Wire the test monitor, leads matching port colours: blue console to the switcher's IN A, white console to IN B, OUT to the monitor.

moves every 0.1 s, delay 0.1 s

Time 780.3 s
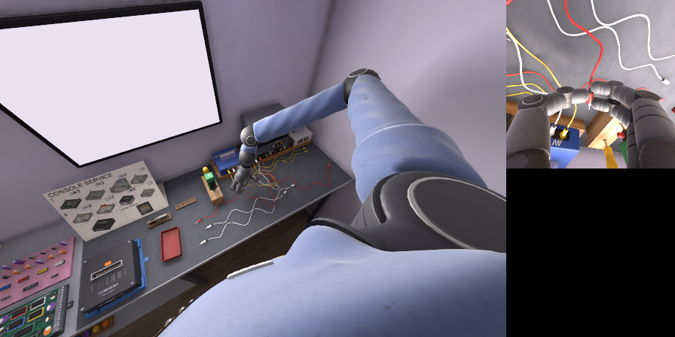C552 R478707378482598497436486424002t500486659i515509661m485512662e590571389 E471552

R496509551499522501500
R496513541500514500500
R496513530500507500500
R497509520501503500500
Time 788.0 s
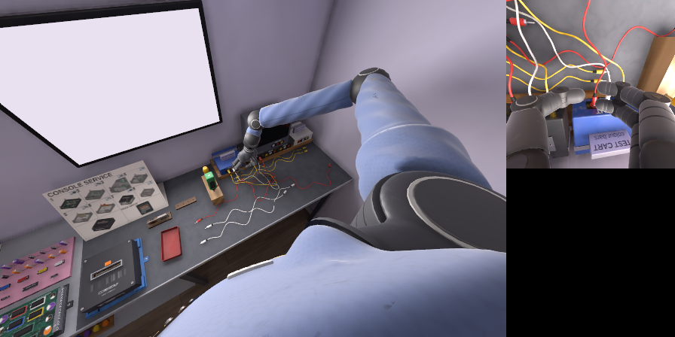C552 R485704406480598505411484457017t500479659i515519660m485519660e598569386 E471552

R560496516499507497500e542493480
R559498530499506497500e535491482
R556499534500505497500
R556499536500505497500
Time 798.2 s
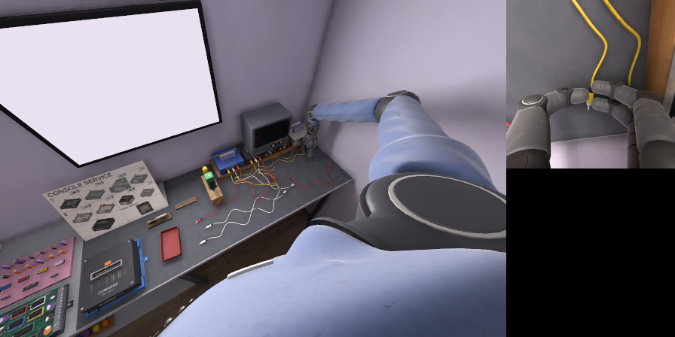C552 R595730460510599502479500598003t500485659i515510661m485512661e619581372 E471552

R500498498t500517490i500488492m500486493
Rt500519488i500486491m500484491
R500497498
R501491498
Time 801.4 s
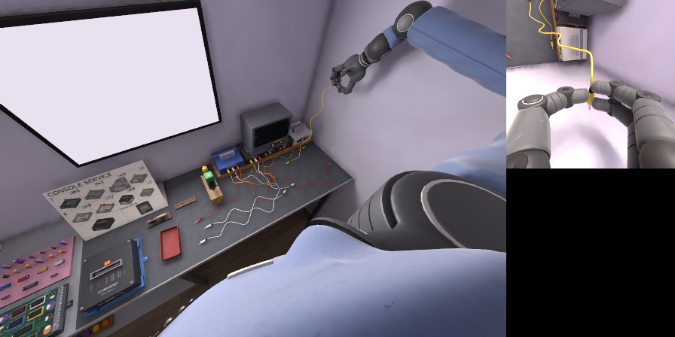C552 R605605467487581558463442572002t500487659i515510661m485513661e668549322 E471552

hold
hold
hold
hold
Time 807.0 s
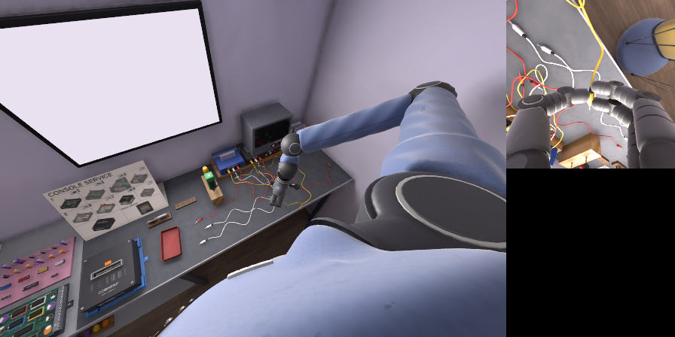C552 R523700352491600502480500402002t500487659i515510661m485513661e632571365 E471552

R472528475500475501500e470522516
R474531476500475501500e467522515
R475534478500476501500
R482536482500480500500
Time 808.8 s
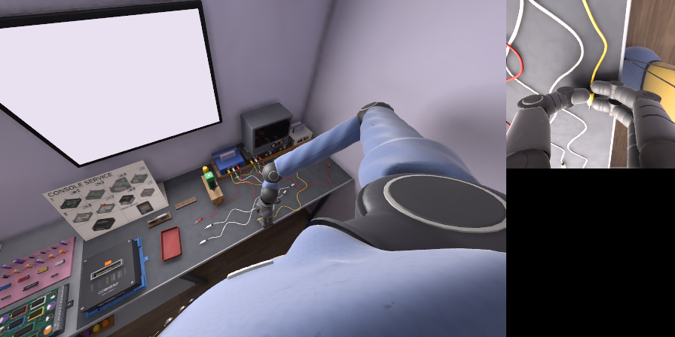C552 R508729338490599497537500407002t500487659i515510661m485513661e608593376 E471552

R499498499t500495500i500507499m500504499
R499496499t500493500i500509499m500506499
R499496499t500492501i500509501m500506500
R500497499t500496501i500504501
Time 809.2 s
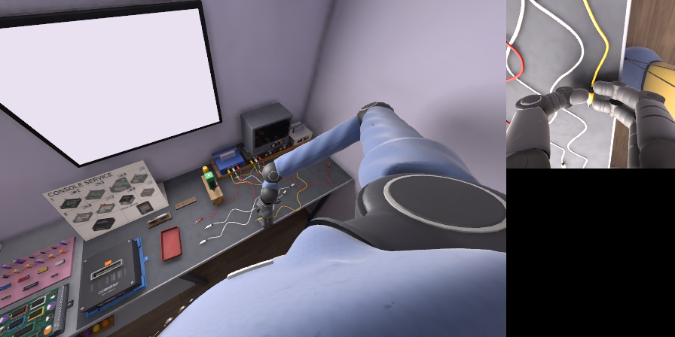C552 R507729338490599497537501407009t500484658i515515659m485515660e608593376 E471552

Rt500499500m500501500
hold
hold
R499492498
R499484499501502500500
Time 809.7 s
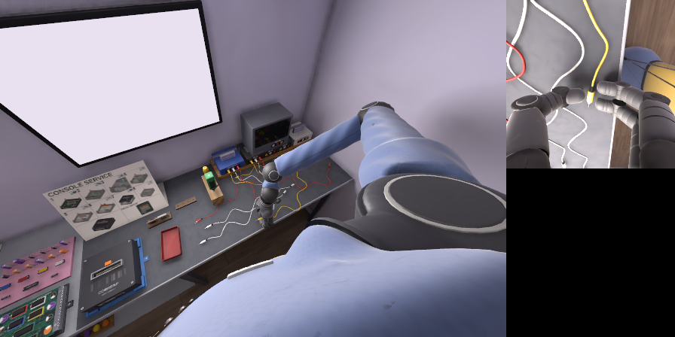C552 R508729338490599497537501407017t500480659i515519660m485519660e608593376 E471552

R501474500501504500500e508484501
R504466504500507500500
R511462516500513500500
R521464528500519500500
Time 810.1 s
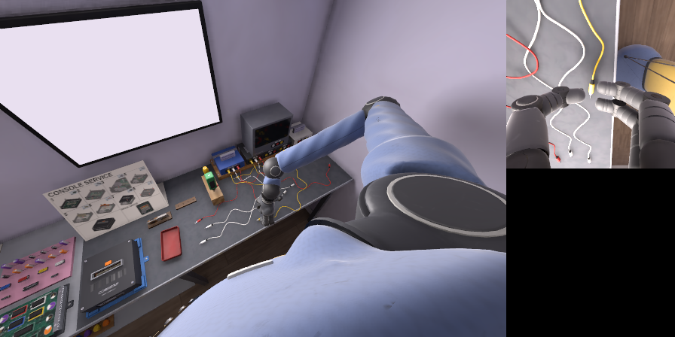C552 R508719339490599498531502405016t500480658i515519660m485519660e611587376 E471552

R530473540500522499500
R535483547499524499500e543473477
R537489550500525500500e540475475
R537490551500525500500
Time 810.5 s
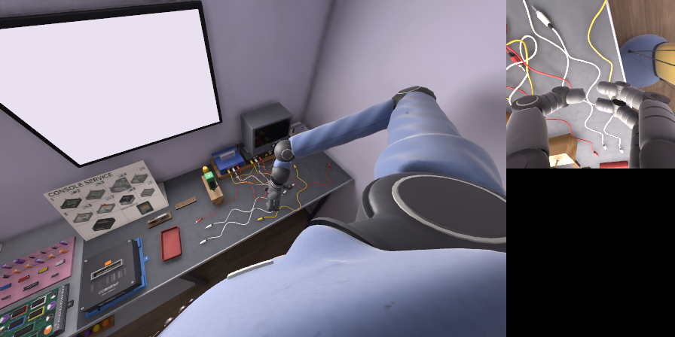C552 R520707356490599501500501400016t500480658i515519660m485519660e627575368 E471552

R537489550500525500500
R537488551501525500500
R536489549501524499500
R537489550501525499500
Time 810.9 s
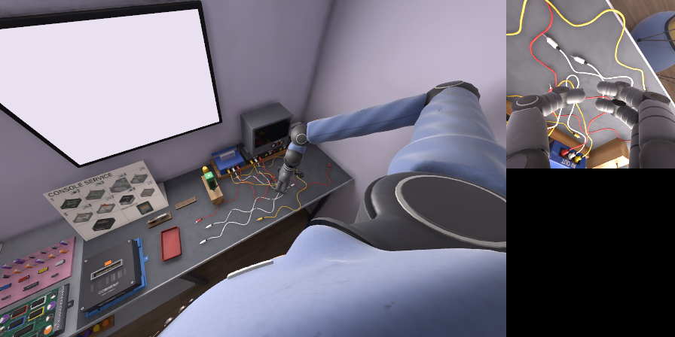C552 R537703378490599504463500407016t500480658i515519660m485519660e641567358 E471552

R537489550500525500500e514489487
R537489550500525500500e509491491
R537488551501525499500e506493494
R537490550501525499500e504496496
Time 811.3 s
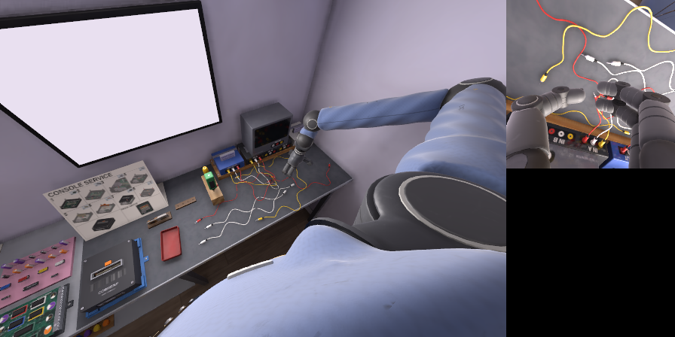C552 R553699401492599507431499428016t500480658i515519660m485519660e647562352 E471552

R535494549501525499500e500499500
R532501544501525499500e496502504
R523514531501523499500e492506508
R512525517501520499500e489509511
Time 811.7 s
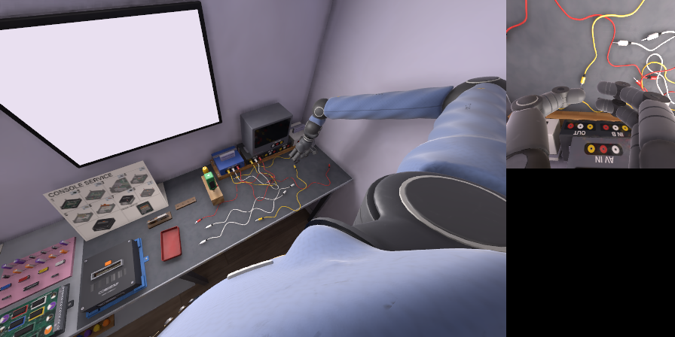C552 R569697423496600509409500459016t500480658i515519660m485519660e647562352 E471552

R505526506501514499500
R500519500501508500500
R499510497501504500500
R499502497
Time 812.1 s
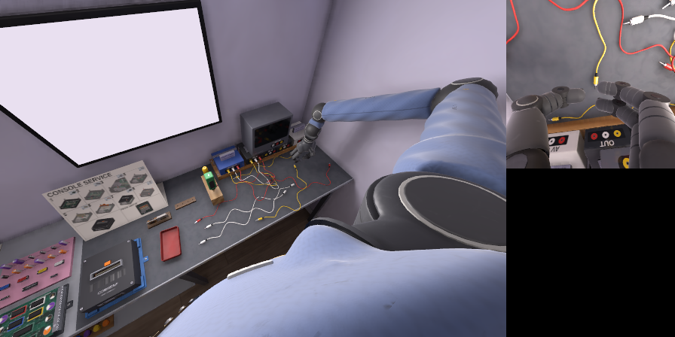C552 R573707427498600509402500480016t500480658i515519660m485519660e643564355 E471552

hold
hold
R498503499
R497508500501499500500
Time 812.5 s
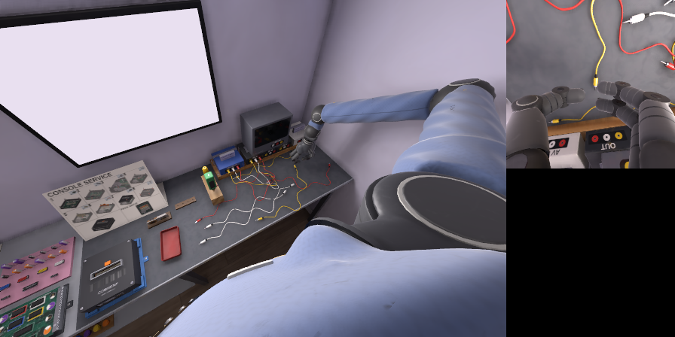C552 R573708427498600510402500481016t500480658i515519660m485519660e643565355 E471552

R496514500
R494520500500498500500
R493524500500498500500
R493524500501498500500
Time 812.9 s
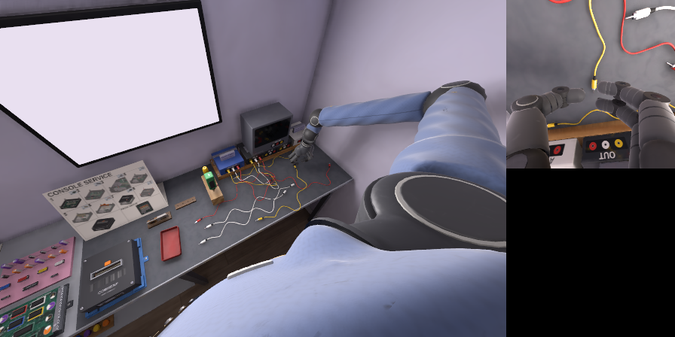C552 R571715428498600510402500479016t500480658i515519660m485519660e640568358 E471552

R496519499
R497512499501499501500
R499506498
hold
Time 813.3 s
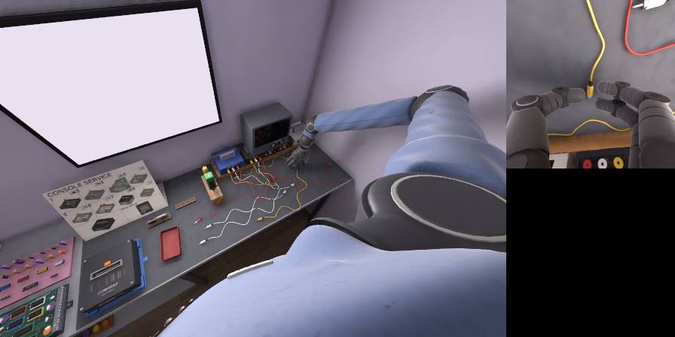C552 R569724428498599510403500477016t500480658i515519660m485519660e637572360 E471552

hold
hold
R499501500
R499504500
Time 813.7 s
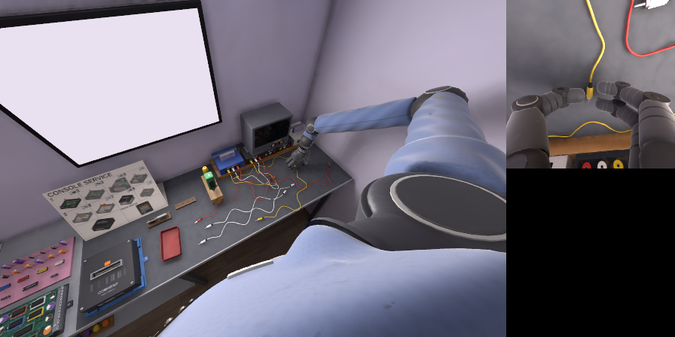C552 R569725428497599511403500477016t500480658i515519660m485519660e637572360 E471552

R500506499500501499500
R500507499
R499506499
R500505499
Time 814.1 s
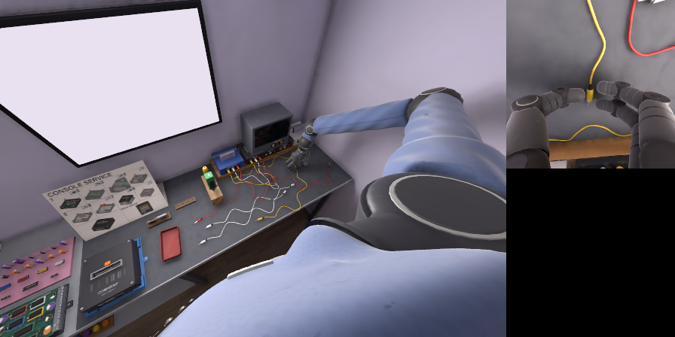C552 R569728429498599510402501478016t500480658i515519660m485519660e635574361 E471552

R500503499
R500502499
hold
hold
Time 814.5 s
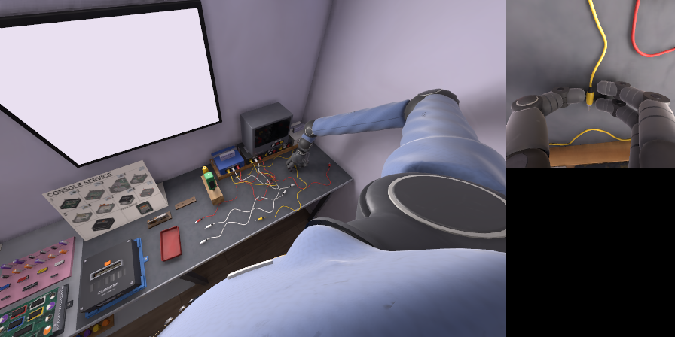C552 R569730429498599510402501478016t500480658i515519660m485519660e634575362 E471552

R500497498t500505500i500496500m500496500
R500496497500499500500m500495500
R500496497500498500500t500505500i500495500m500495500
R500497498500498500500t500504500i500495500m500495500
Rt500503500i500495500m500495500
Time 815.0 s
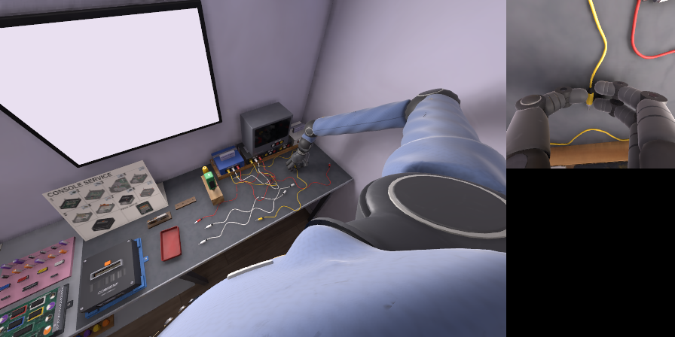C552 R569730428498599510403500476008t500485658i515515660m485515660e635575361 E471552

R499498499500499500500t500503500i500495500m500495500
Rt500499500i500495500m500500499
Rt500502498i500498499m500497498
Rt500509494i500494496m500492495
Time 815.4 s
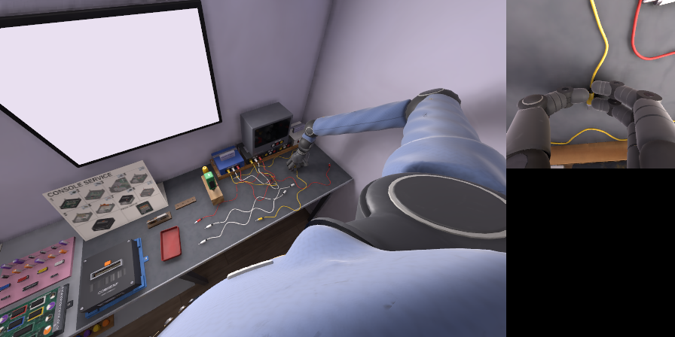C552 R569729428498599510403500475003t500486659i515510660m485512661e635575361 E471552

Rt500516490i500490493m500487493
Rt500517489i500488492m500485492
R500497499500503500500t500518488i500487491
R501495499500507500500m500484491e498498502
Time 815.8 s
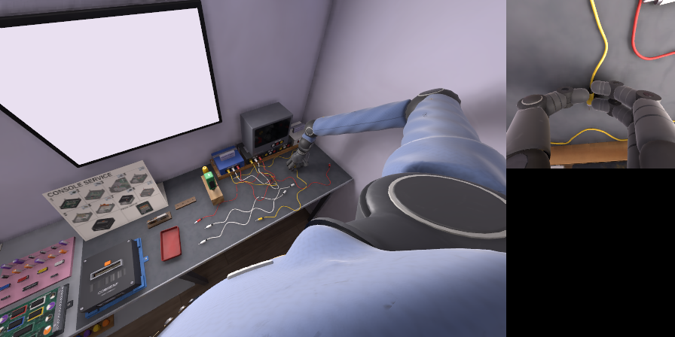C552 R569729428498599510403500475002t500486659i515510660m485513660e635575361 E471552

R502492499500513500500
R503489499500519500500
R508487497500524500500
R514487494500527500500
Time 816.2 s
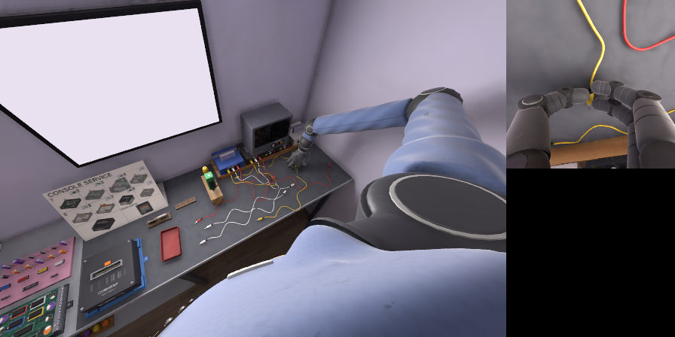C552 R570727428499599510400500494002t500486659i515510660m485513660e636573361 E471552

R524488490500530500500
R538491484500530500500
R548494481500528500500
R553497477500526500500
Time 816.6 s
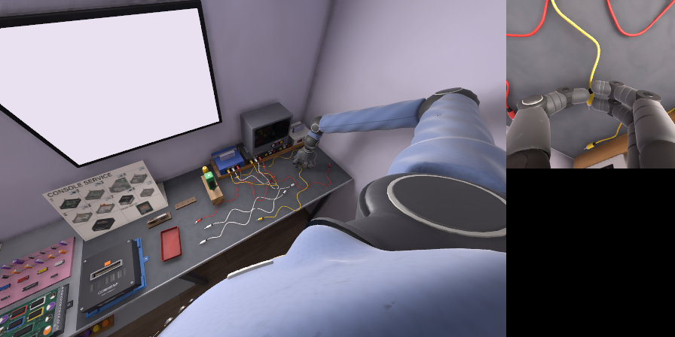C552 R581723424503599510407500536002t500486659i515510660m485513660e643571355 E471552

R547502480500522500500
R536509484500517500500
R522514490500511499500e501500499
R509515495
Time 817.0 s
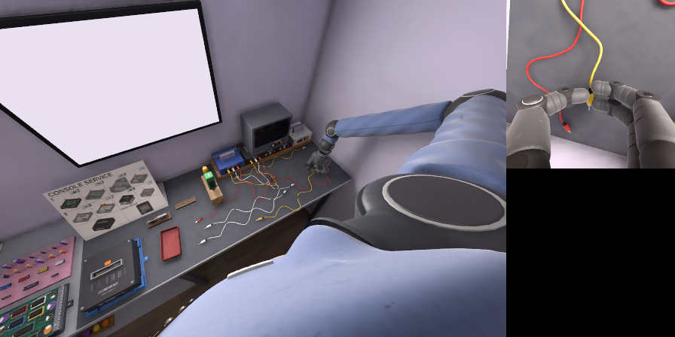C552 R601725417506600508424499565002t500486659i515510660m485513660e651568346 E471552

R500509499
R500503498500500500500
hold
hold
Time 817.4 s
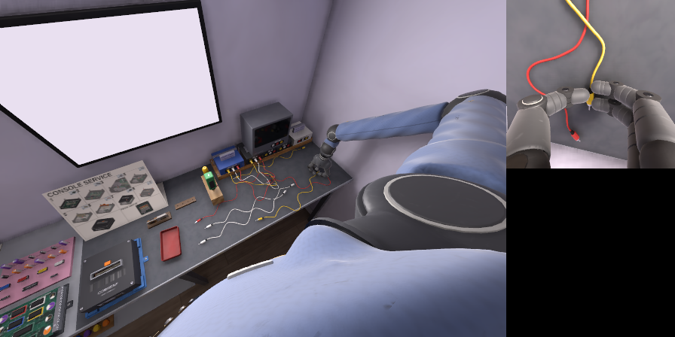C552 R603729415507599507427500568002t500486659i515510660m485513660e650568347 E471552

Rt500517488m500485492
R500498499501500500500t500508495i500494496m500492497
Rt500499500i500501500m500499500
Rt500498500i500502500m500502500
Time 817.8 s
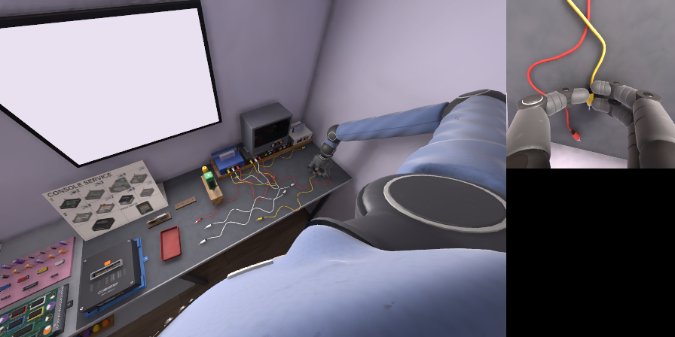C552 R603729415507599508427500568002t500486659i515510660m485512661e650568347 E471552

R499497499t500497500i500503500m500503500
R499496499t500496500i500505500m500505500
R500495499t500495500i500508500m500505500
Ri500506500
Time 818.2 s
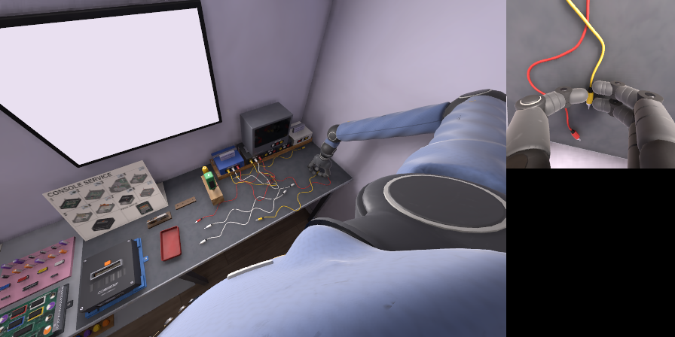C552 R603729415507599508427500568008t500484659i515512660m485515661e650568347 E471552

Rm500502499
hold
hold
R499492498
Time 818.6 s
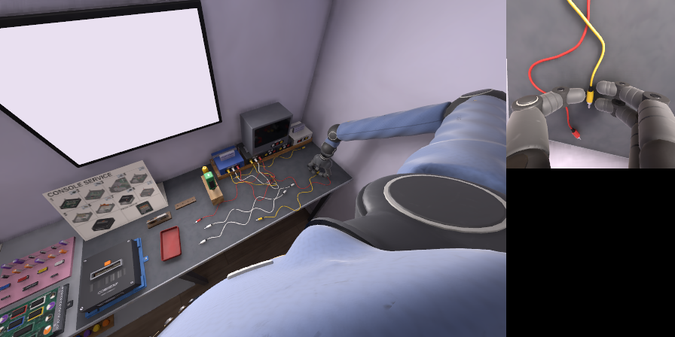C552 R604728415507599508427500568016t500480659i515518660m485518660e651568346 E471552

R499485499501498501500
R499475501501496501500
R499469504500494500500
R498466517499488499500
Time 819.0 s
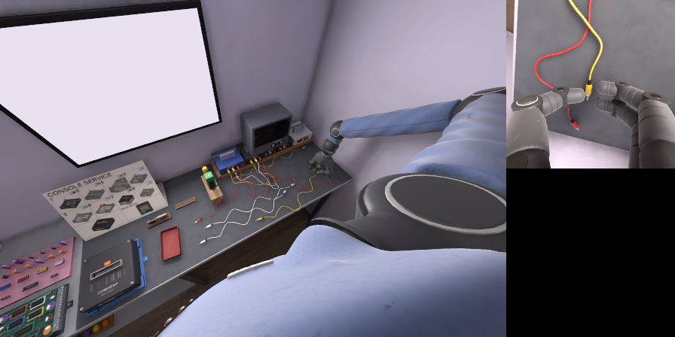C552 R603721416506599509424498565016t500480659i515518660m485518660e653565344 E471552

R494467533499481500500
R493474546499475500500
R492481555500473500500
R492485556500472499500e474506528
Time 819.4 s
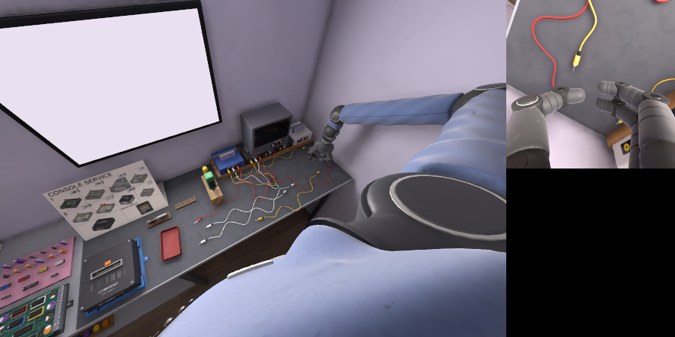C552 R601709432503599510408499539016t500480659i515518660m485518660e652563346 E471552

R492484557500471499500e471505529
R493483556501471500500e469506531
R494485553501472500500e466506532
R494490550501472499500
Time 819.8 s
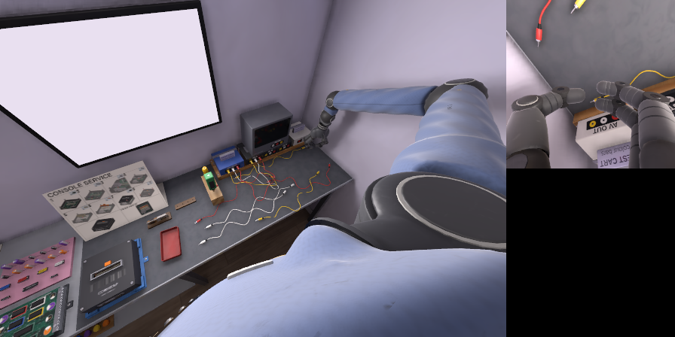C552 R599703457498599510400498496016t500480659i515518660m485518660e641565357 E471552

R494499544501474499500
R495514532501478499500
R497525518501484499500
R498525508501490499500
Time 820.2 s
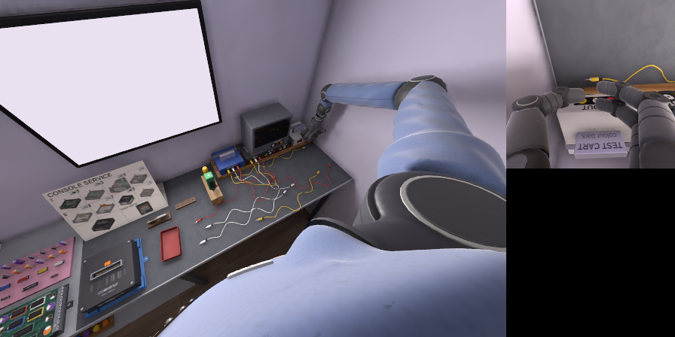C552 R597706474495600508408499461016t500480659i515518660m485518660e626569369 E471552

R499519502501495500500
R499509498501498500500
R500501498
hold
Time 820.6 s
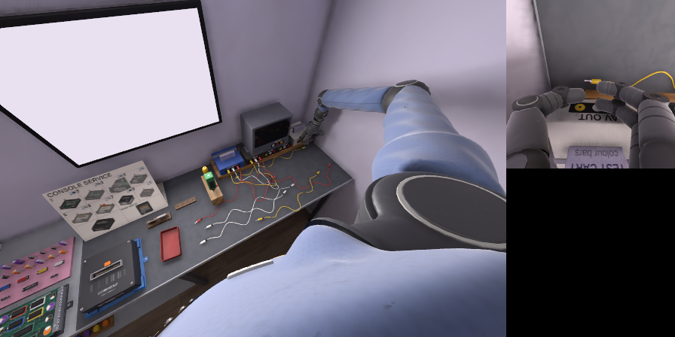C552 R596713476494599508411499454016t500480659i515518660m485518660e620574372 E471552

hold
hold
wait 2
R500498497
hold
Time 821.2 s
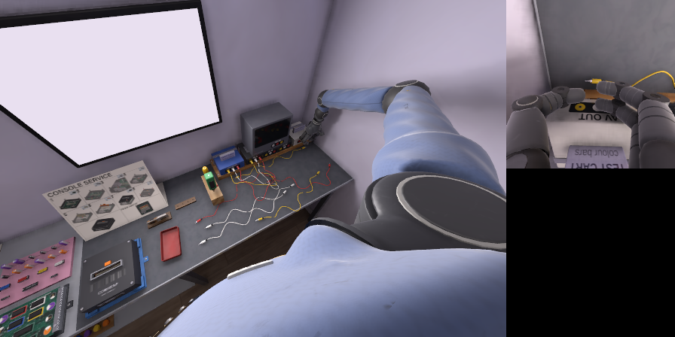C552 R596714476494599509411499454016t500480659i515518660m485518660e620574372 E471552

hold
hold
Rm500492503
hold
